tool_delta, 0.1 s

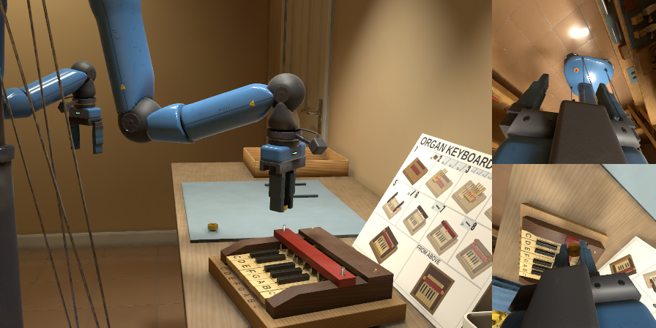R 78 312 1059, 0 100 0, 60 0 80, 24. L -480 315 1632, 0 100 0, 82 0 -58, 94. Base. Camera 1300, 0 21 98, 100 -2 0

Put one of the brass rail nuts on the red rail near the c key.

R485491508501499499476 L500500500 B500500500
